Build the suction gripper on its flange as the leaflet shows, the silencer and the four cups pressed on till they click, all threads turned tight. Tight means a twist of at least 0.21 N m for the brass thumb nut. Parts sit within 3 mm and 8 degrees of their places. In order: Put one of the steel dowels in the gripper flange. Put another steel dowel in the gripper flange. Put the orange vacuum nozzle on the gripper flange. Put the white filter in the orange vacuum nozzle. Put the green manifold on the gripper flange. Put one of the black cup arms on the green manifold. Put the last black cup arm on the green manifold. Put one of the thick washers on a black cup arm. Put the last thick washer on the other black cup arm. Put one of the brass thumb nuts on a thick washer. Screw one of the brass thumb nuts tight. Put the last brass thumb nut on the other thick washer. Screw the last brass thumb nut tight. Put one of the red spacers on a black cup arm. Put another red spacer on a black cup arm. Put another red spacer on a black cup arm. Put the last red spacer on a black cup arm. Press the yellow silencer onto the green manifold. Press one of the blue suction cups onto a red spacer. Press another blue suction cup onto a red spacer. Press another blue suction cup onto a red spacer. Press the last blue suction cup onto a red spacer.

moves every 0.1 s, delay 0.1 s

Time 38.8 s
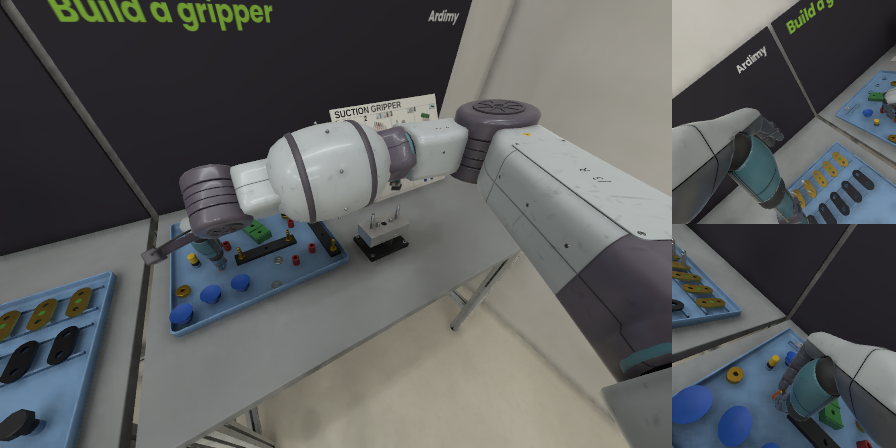C542 R433601333496600504428495569000t521542653i524570656m509554593e565537346 L347523279500600500525500403119t521514652i530370654m506370654e338551177 E485542

Rt501509497i501491496m500500496
R500499500t502512496i502489496
R501492500t501511497m500500496
R504483501m500500496
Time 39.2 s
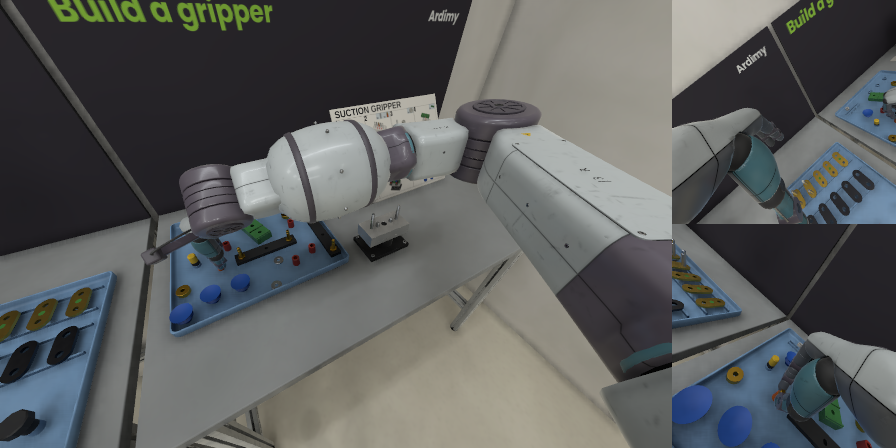C542 R433600333497600504428495569000t521544652i525569654m509554589e566537345 L347524279500600500525500403119t521514652i530370654m506370654e338551176 E485542

R512475502m500500496
R522471505m500500496e526482497
R534472508500501500500m500500496e537480494
R544474510e548485491
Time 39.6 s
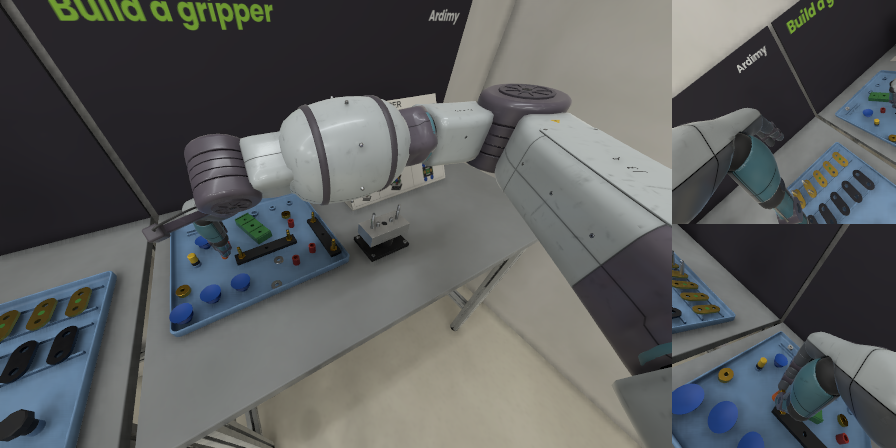C542 R442589335496600504428495569000t521544653i525569654m509554584e576530344 L347523278500600500525500403119t521514652i530370654m506370654e338551176 E485542

R549478511500501500500t502510497m500500496e553489487
R551483512499502500500e555493485
R551484513e556493481
R552490512499501499500m500501498e555497479
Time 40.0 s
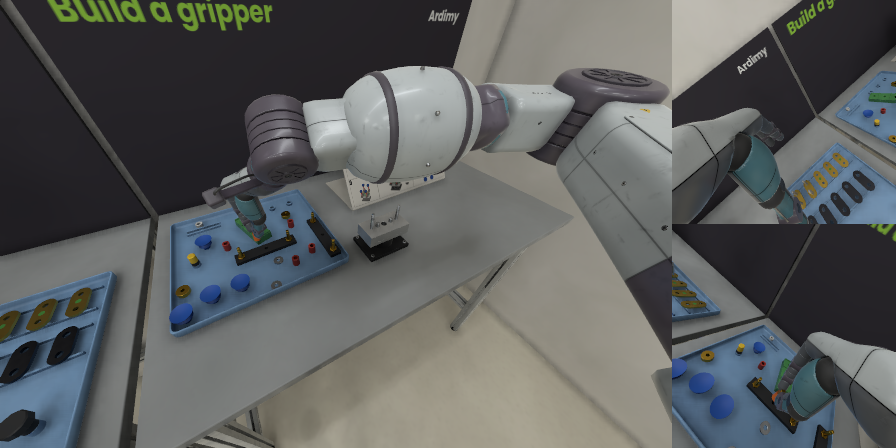C542 R463580340496600504430495571000t521544653i525569654m509554580e599526338 L347523278500600500525500403119t521514652i530370654m506370654e338550176 E485542

R551484513e553493475
R553488512500502499500e552499473
R552486512e551500469
R552488512e547502468
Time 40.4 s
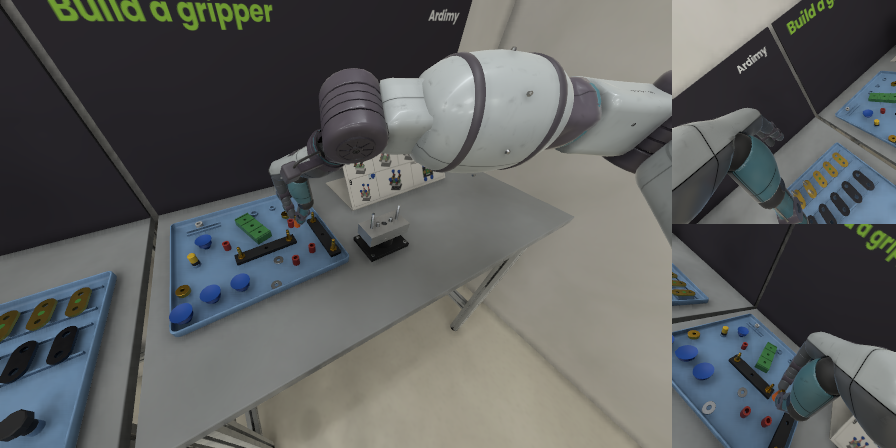C542 R486575345496600504431494572000t521544653i525569654m509555578e623526326 L347523278500600500525500403119t521514652i530370654m506370654e338551176 E485542

R552487512499501499500e547500465
R552487513499502499500e544501464
R552489513e540503463
R552491513500502500500e539506461
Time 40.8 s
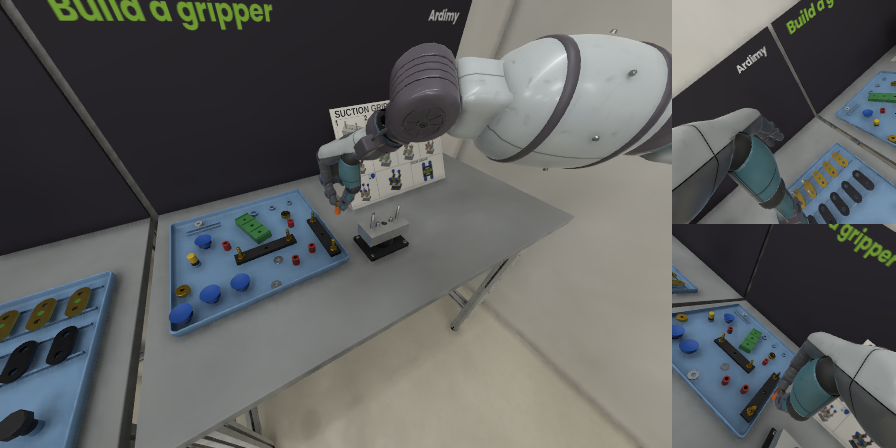C542 R508569351496600504432495573000t521544653i525569654m509555578e642526310 L347523278500600500525500403119t521514652i530370654m506370654e338550176 E485542

R550498512e534509462
R547506511500501499500e531511464
R538516508500501499500e523510470
R527522506
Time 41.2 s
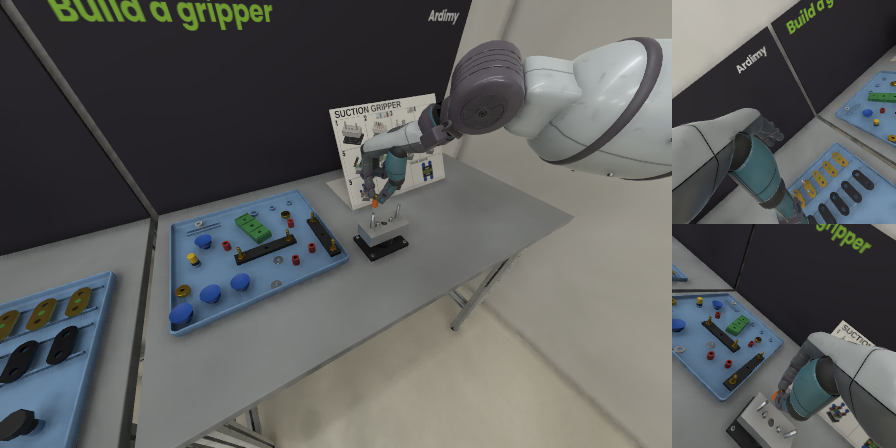C542 R528572355496600504434494575000t521544653i525569654m509555578e655531295 L347523278500600500525500403119t521514652i530370654m506370654e338551177 E485542

R515525504
R507524502
R502518501
R500512500
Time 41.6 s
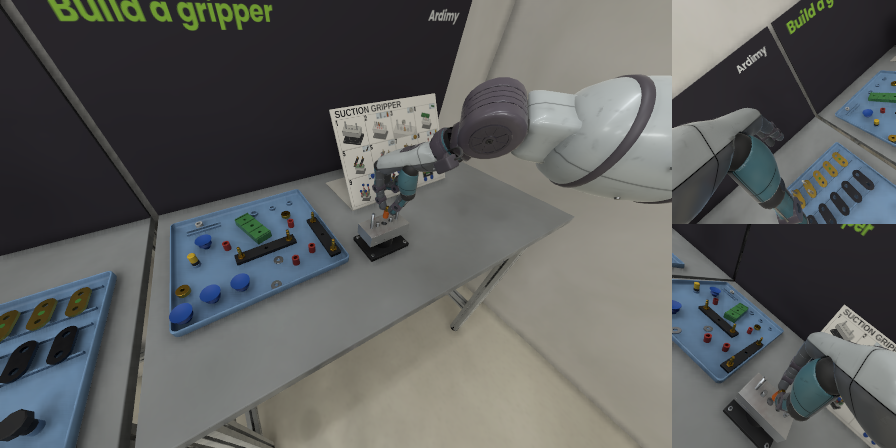C542 R532581356497600504434495575000t521544653i525569654m509555578e658534291 L347523278500600500525500403119t521514652i530370654m506370654e338550176 E485542

R500506499t503511497i501491497
hold
hold
hold
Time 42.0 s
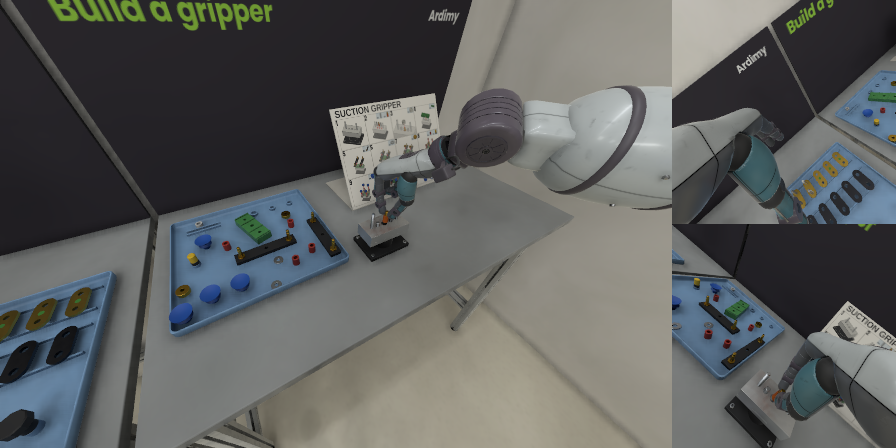C542 R532583356497600504434495575000t521544653i524569655m509555578e658535291 L347523278500600500525500403119t521514652i530370654m506370654e338550176 E485542

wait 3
R499503501
R498506502
R499507501499500500500
R500507500
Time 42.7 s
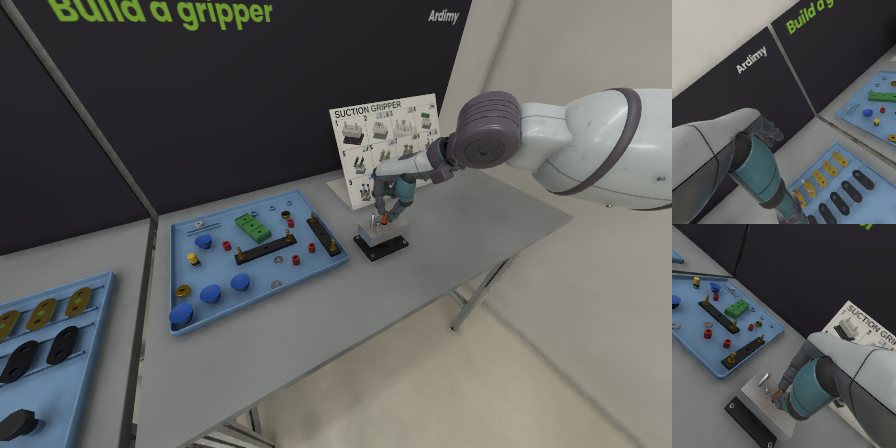C542 R532585357497600504434495575000t521544653i524569655m509555578e658535291 L347523278500600500525500403119t521514652i530370654m506370654e338550176 E485542

hold
hold
hold
R500503500
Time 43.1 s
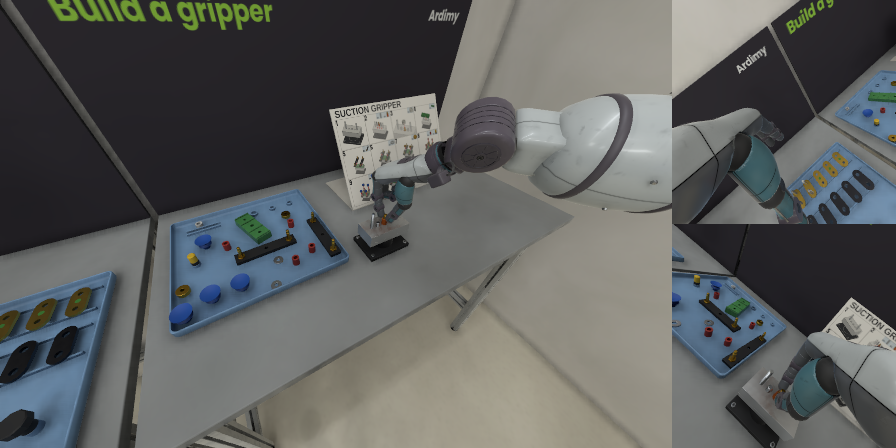C542 R532586356497600503434495575000t521544653i524569655m509555578e658536291 L347523278500600500525500403119t521514652i530370654m506370654e338550176 E485542

R500506500
R500507500
R500505500
R500503500
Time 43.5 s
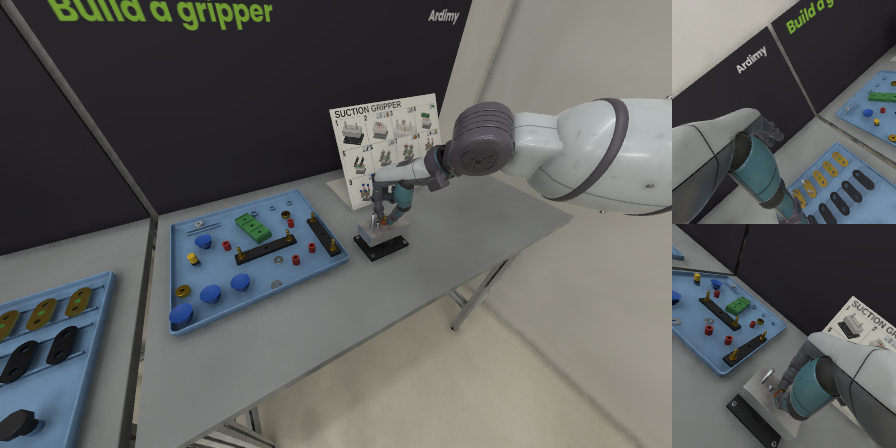C542 R532588356497600503434495575000t521544653i524569655m509555578e658536291 L347523278500600500525500403119t521514652i530370654m506370654e338550176 E485542

hold
hold
hold
Rt501505499i501495499
Rt501500500i500499500
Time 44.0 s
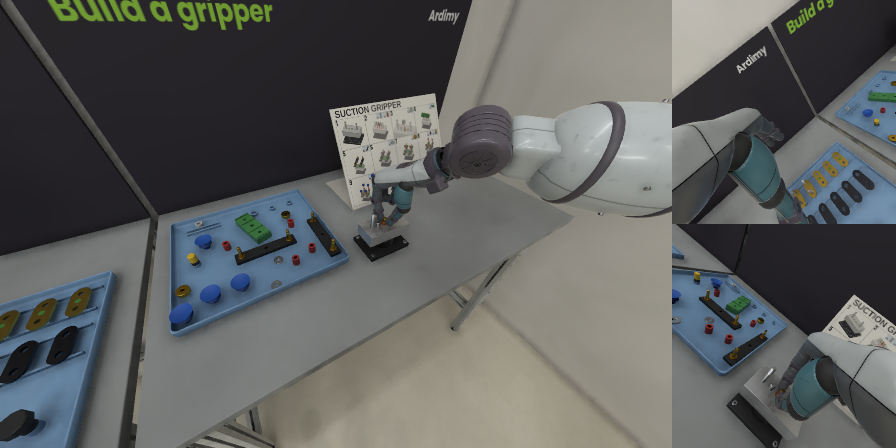C542 R532589357497600503434495575000t521544653i524570655m509555578e658536291 L347523278500600500525500403119t521514652i530370654m506370654e338550176 E485542

Rt500499500i500501500
hold
Rt500499500
Ri500501500
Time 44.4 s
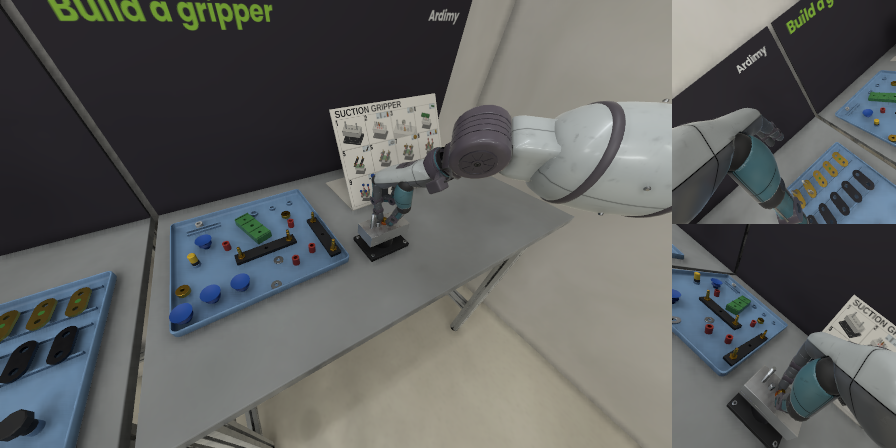C542 R532589357497600503434495575000t521542653i524571655m509555578e658536291 L347523278500600500525500403119t521514652i530370654m506370654e338550176 E485542

Rt500496500i499504500
Ri499504499
Ri499504500m500500502
Rt500499500i500503500m500499506
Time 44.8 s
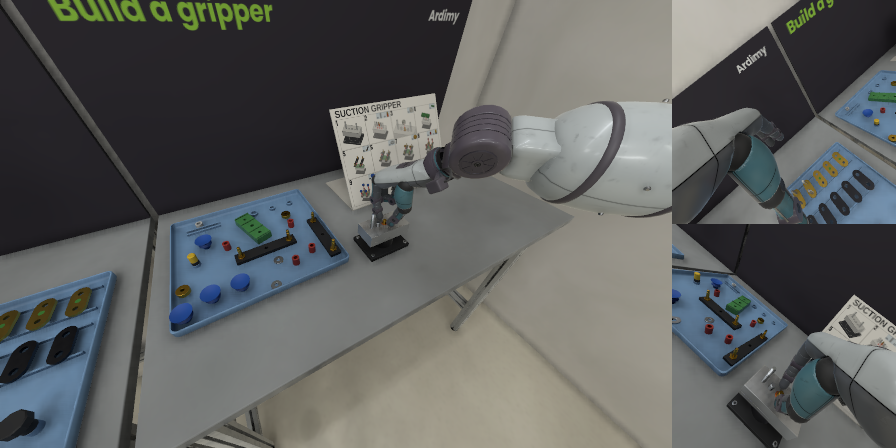C542 R532589357497600503434495575005t521539653i524574654m509555578e658536291 L347523278500600500525500403119t521514652i530370654m506370654e338550176 E485542

Rm500499510
Rm500500507
Ri500501500m500500503
Rm500500503
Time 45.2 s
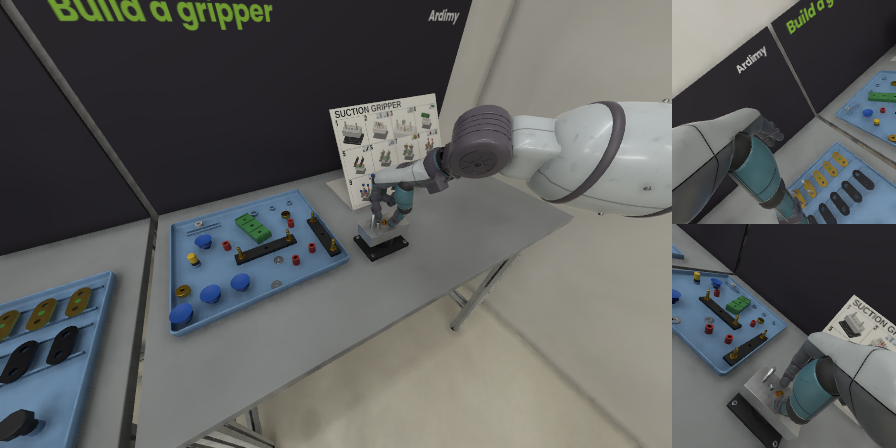C542 R532589357497600503434495575007t521539653i524577655m509554588e658536291 L347523278500600500525500403119t521514652i530370654m506370654e338550176 E485542

Rm500500503
R500496500t500496500i499504500
R500488500m500500503
R497480500
R492473501501498499500m500500502
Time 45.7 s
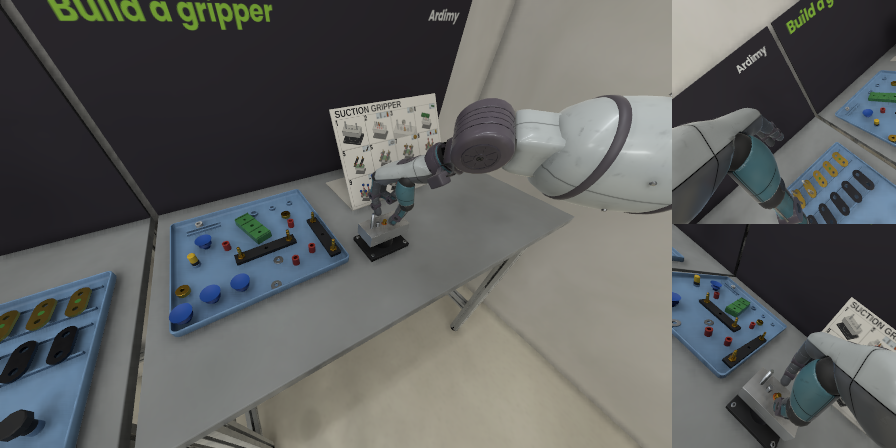C542 R531583357497600503434495575012t521535653i523581655m509554592e658535292 L347523278500600500525500403119t521514652i530370654m506370654e338550176 E485542

R482472503501495499500e488488518
R469477504501491498500e479487529
R458485506501488498500e471488537
R451494506501486498500e466491541
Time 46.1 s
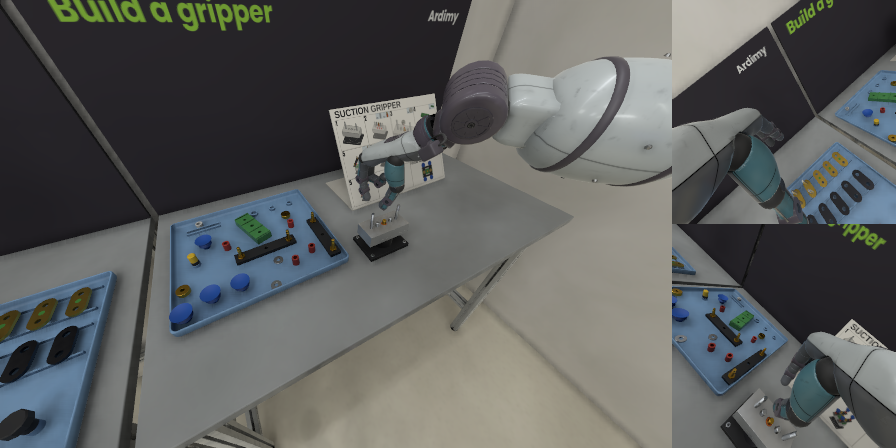C542 R520575358499600505425496566013t521535653i523581655m509554592e649531303 L347523279500600500525500403119t521514652i530370654m506370654e338550177 E485542

R449500506502486498500e462493540
R448504506503486498500e461495538
R448506506503485499500e460497535
R449508505503485499500e460499532
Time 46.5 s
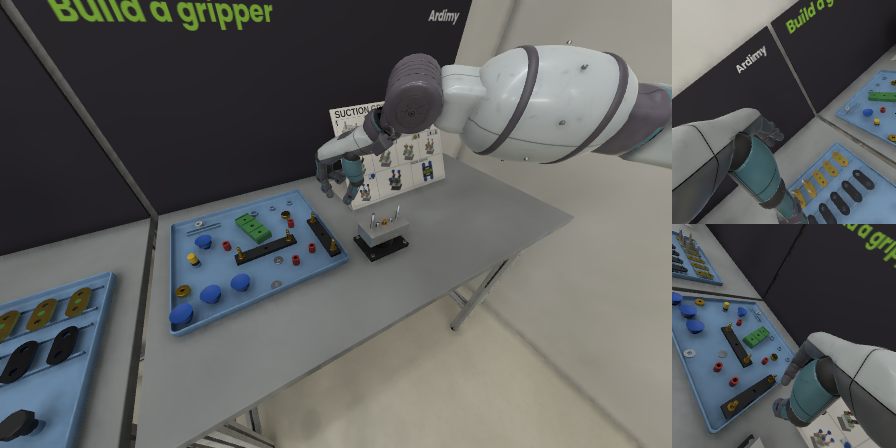C542 R497575361501600508412497548013t521535653i523581655m509554592e632528319 L347523278499600500525500403119t521514652i530370654m506370654e338550176 E485542

R449508506503485499500e459501530
R449508506503485499500e455502529
R449508506503486499500e456502526
R449509505503486500500e454505524
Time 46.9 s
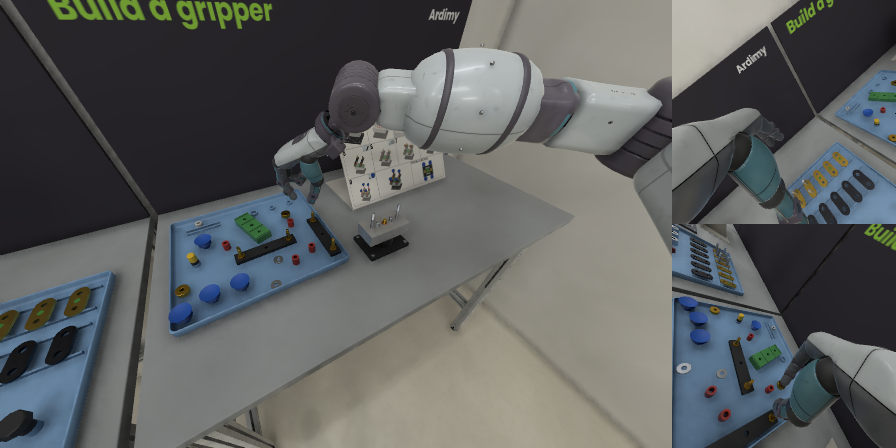C542 R475578363501599512404498527013t521535653i523581655m509554592e613528332 L347523278500600500525500403119t521514652i530370654m506370654e338550176 E485542

R449507505503485500500e455503521
R450509506503485500500
R449507507503486500500
R449510505503486500500e452509515
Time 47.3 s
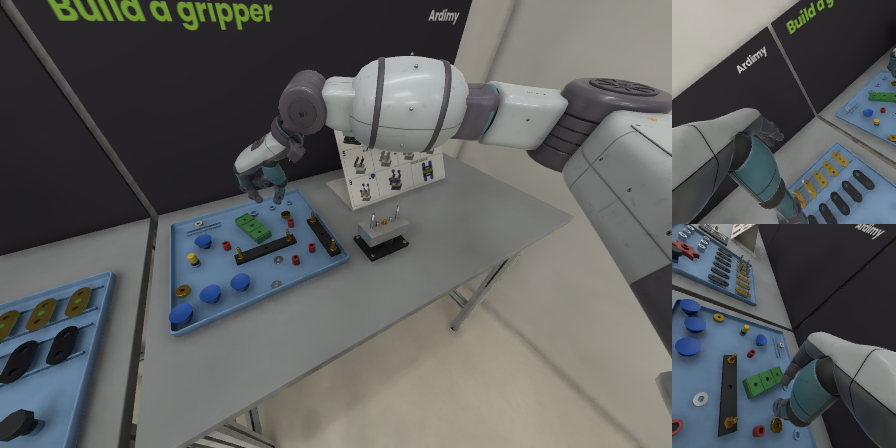C542 R453582366499599515400498506013t521535653i523581655m509554592e592530341 L347523278499600500525500403119t521514652i530370654m506370654e338550176 E485542

R449508506504485500500e452507512
R449508506504485501500e452511510
R449508506504486501500e450512508
R450511505503486501500e448514506
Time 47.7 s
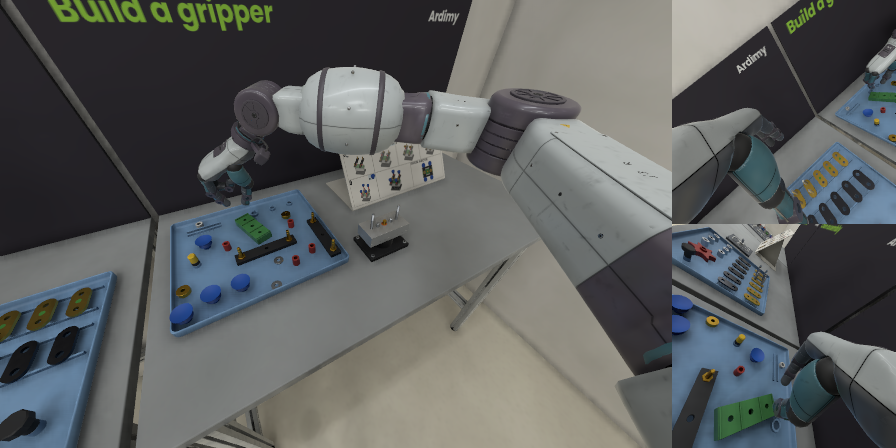C542 R431586368495598519401499483013t521535653i523581655m509554593e570535345 L347523278500600500525500403119t521514652i530370654m506370654e338550176 E485542

R451509506503486501500e449513503
R454512506503487501500e452514500
R459513505503488501500
R466514504503490501500
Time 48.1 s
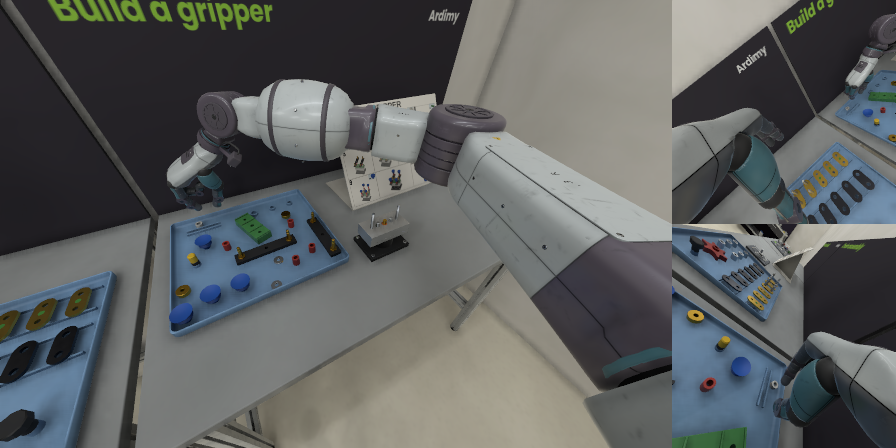C542 R411591371490597521407499464013t521535653i523581655m509554592e548541345 L347523279500600500525500403119t521514652i530370654m506370654e338550176 E485542

R474517503503493501500
R482516503502495501500
R490515501501497501500
R495511500
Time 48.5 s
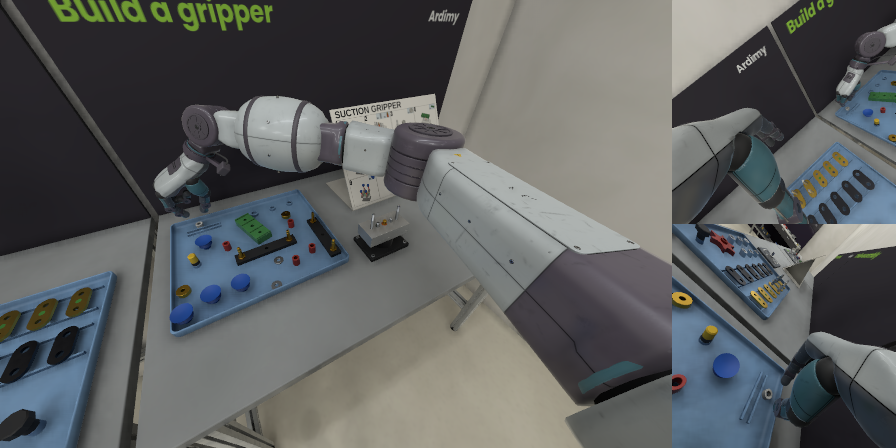C542 R402598372488597522410499456013t521535653i523581655m509554592e538547344 L347524279500600500525500403119t521514652i530370654m506370654e338551176 E485542

R499507500501500500500
hold
R500501500
hold
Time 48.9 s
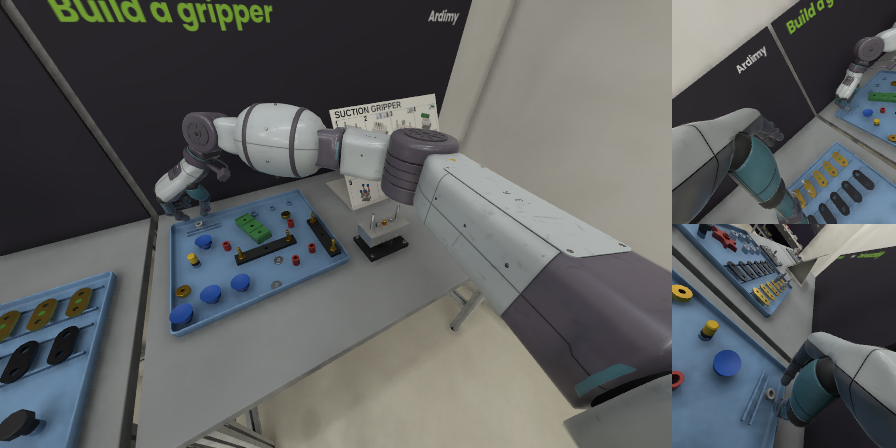C542 R402600372488597523410499456013t521535653i523581655m509554592e538548344 L347524279500600500525500403119t521514652i530370654m506370654e338551177 E485542

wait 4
R502505499e502499501
R503510498
R502512498
R500511499
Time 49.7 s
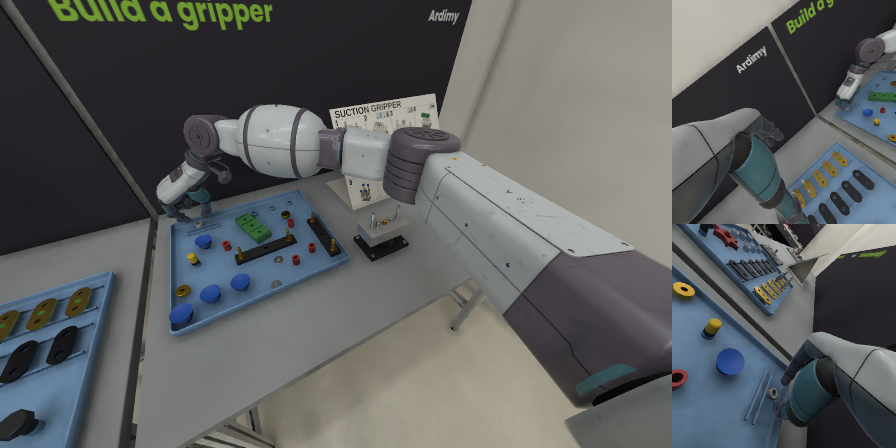C542 R402602371488597523410499456013t521535653i523581655m509554592e539549344 L347523278500600500525500403119t521514652i530370654m506370654e338550176 E485542

R500509500
R500506500
R500503500
hold
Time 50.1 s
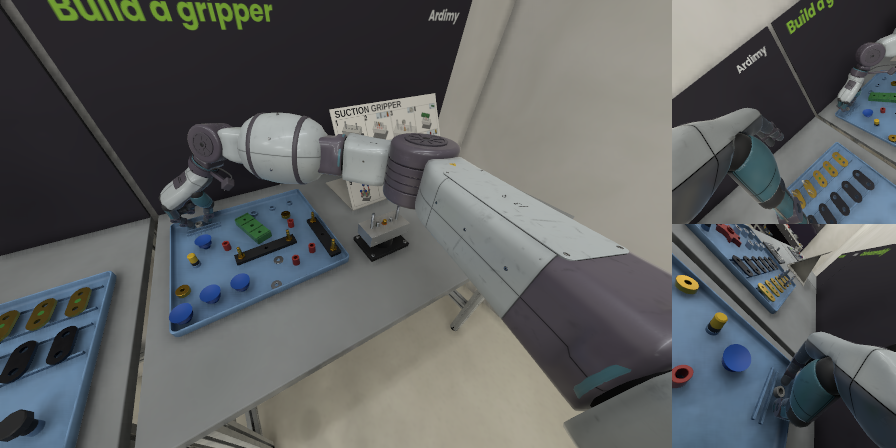C542 R402605371488597523410499456013t521535653i523581655m509554592e539550344 L347523278500600500525500403119t521514652i530370654m506370654e338550176 E485542

hold
R500501500
hold
R500501500
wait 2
Rt500503500i500497500
Rt500504500i500496500
Ri500495500
Rt500504500i501494500
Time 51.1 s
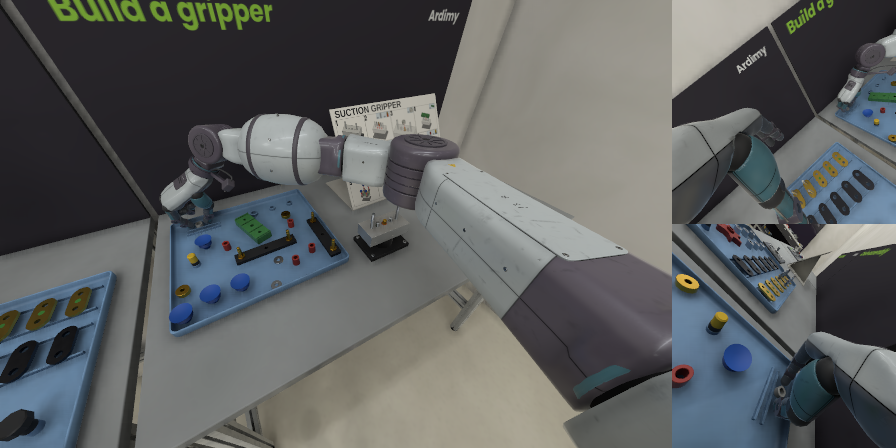C542 R402605371488597523410499456009t521538653i523580655m509554592e539551344 L347523278500600500525500403119t521514652i530370654m506370654e338550176 E485542

Ri501493500
Rt500503500i501492499
Rt500503500i501491499
Rt500499500i501496499
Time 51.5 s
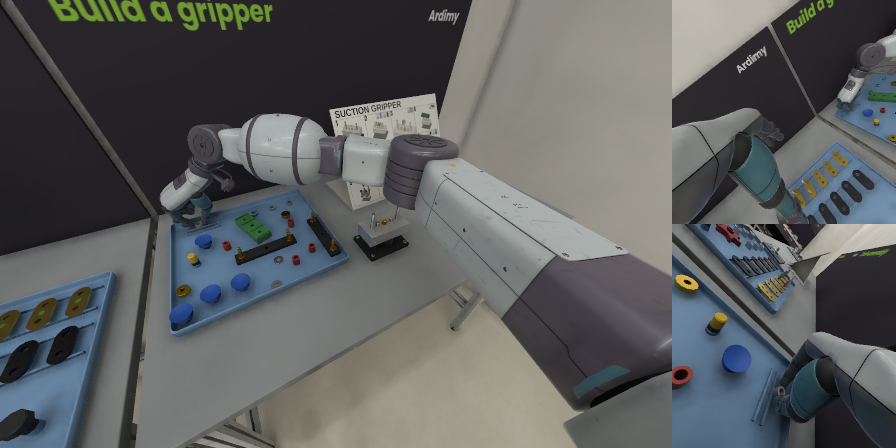C542 R402605371487597523410499456005t521540653i523576656m509554592e539551344 L347523278500600500525500403119t521514652i530370654m506370654e338550177 E485542

Rt500502499i501494498m500500498
Rm500500496
R501498501t501505499i501494499
R503490500m500500496
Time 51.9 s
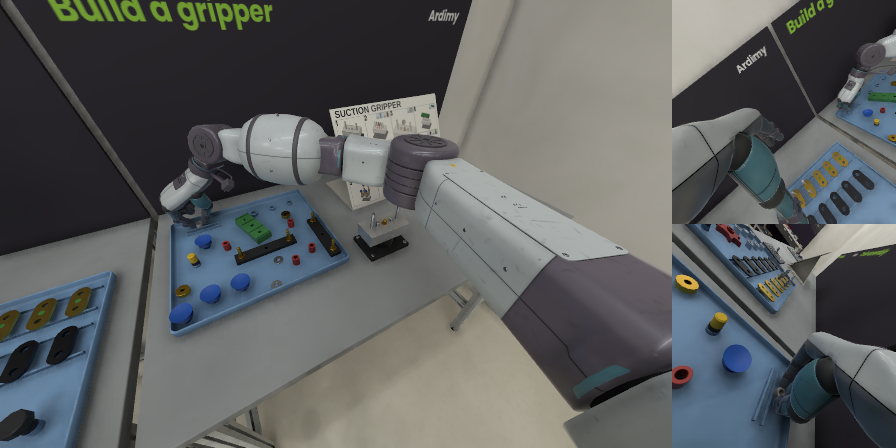C542 R402605371487597523410499456004t521540653i524574655m509555590e539550344 L347523278500600500525500403119t521514652i530370654m506370654e338550176 E485542

R510482499500502500500m500500497
R521477497500505500500t500502500i500497499e526482504
R534477495500508500500i500498499m500500498e539478505
R544479494500510500500t500498501i500500501m500500506e548479504
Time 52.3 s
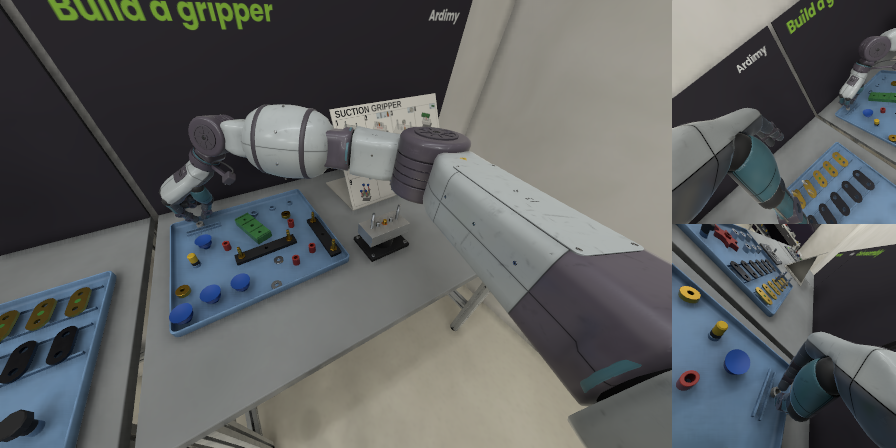C542 R409598370489596524408499461000t522544652i525569654m509555586e549544345 L347523278500600500525500403119t521514652i530370654m506370654e338551176 E485542

R550483494499511500500t500501501i500498501e554482501
R552485494499511500500t500503501e554483498
R536492496499508500500t500505500i501496500
R514497498t499506500
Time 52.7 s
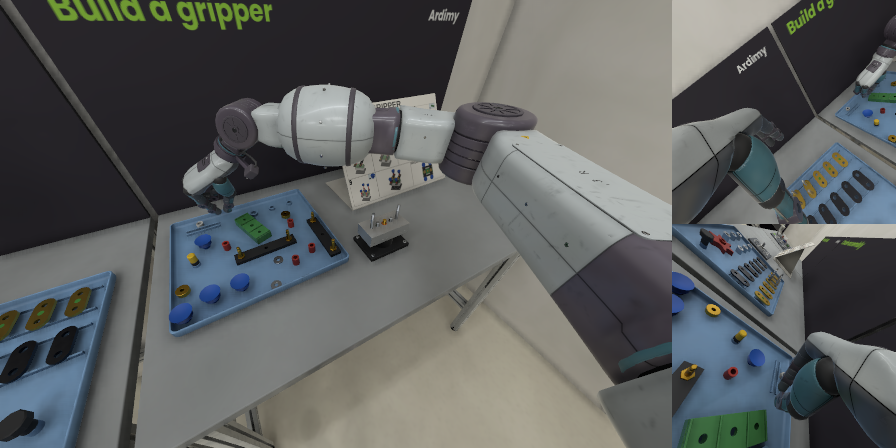C542 R429590368492596526403499476000t522545654i525567655m509555592e570537345 L347523278500600500525500403119t521514652i530370654m506370654e338550176 E485542

Rt499506500i500498500
R498501501t500504499i500495499
Rt500504499i500496499m500500497
Rt500502499i500497499
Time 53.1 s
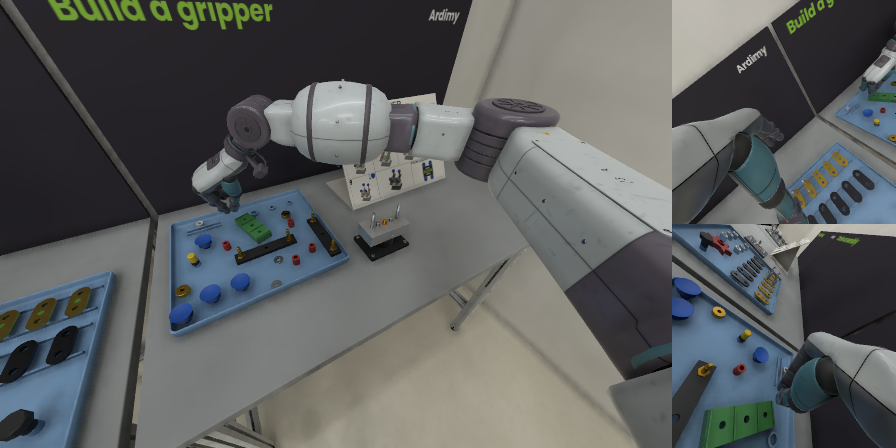C542 R431590368493597525403499477000t521549654i525565655m509555592e571537345 L347523278500600500525500403119t521514652i530370654m506370654e338550176 E485542

Rt500503499m500500499
Rt501504499i501497499
Rt501505499i501495499m500500499
R498497500t500502499i500498499m500500499
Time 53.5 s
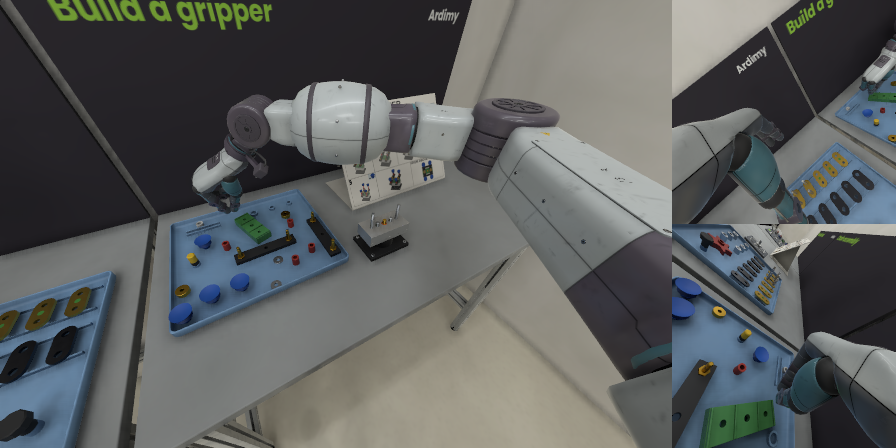C542 R431590368493597525403499477000t521549653i525566655m509555591e571537345 L347523278500600500525500403119t521514652i530370654m506370654e338550176 E485542

R496492501499499500500t500494500i499506500m500500501
R488492503497498499500t500488499i498515500m500500503
R477498504494497498500t501488499i498518500
R467506507492496498500t500491500
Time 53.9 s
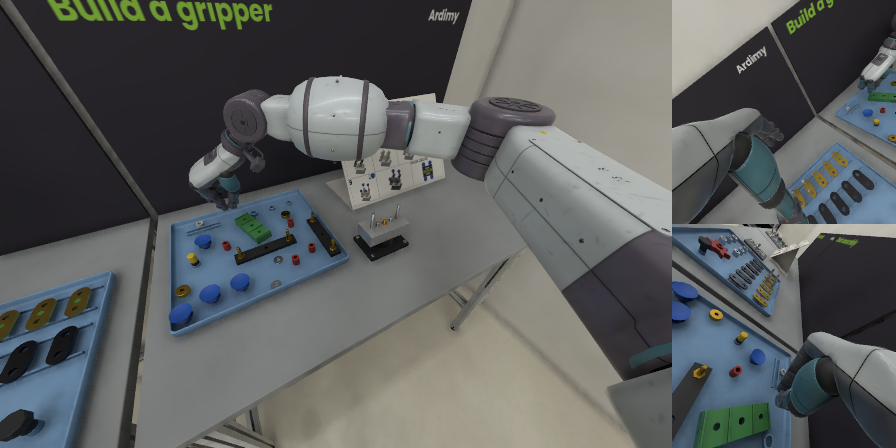C542 R427588368493597522403499475001t521542653i524572656m509555592e563537346 L347523278499600500525500403119t521514652i530370654m506370654e338550176 E485542

R460511509490494497500e447513500
R459513509490494497500e443513497
R462513508491495497500e444512494
R470513506494496497500
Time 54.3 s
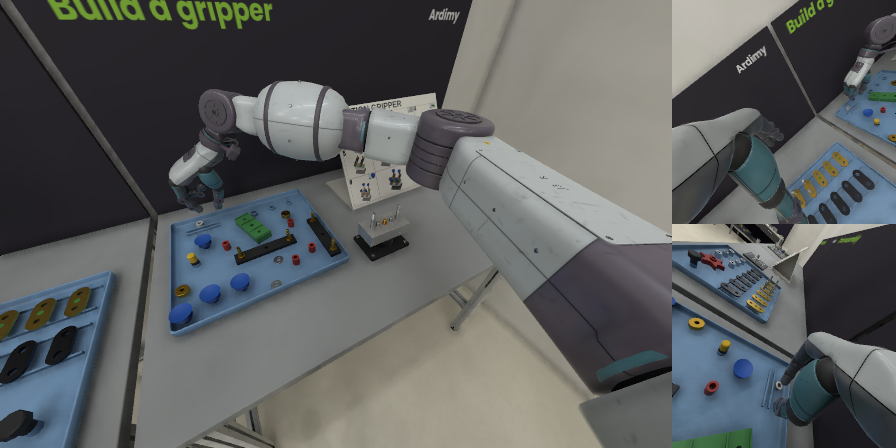C542 R411592371496600506406499467013t521535653i523582655m509555592e540543344 L347523278500600500525500403119t521514652i530370654m506370654e338550176 E485542

R478514504496497498500
R487513503497499499500
R494511502
R499507501
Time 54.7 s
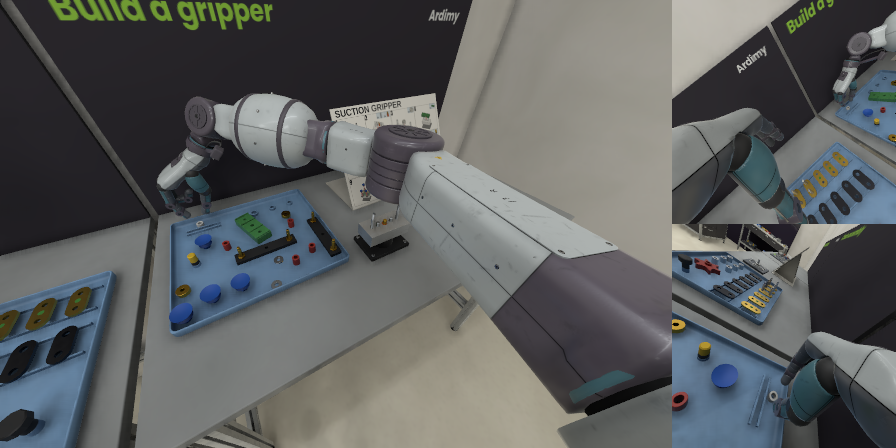C542 R403598372499600499407499464013t521535653i523582655m509555592e529547342 L347523278500600500525500403119t521514652i530370654m506370654e338550176 E485542

R500503500
hold
hold
hold
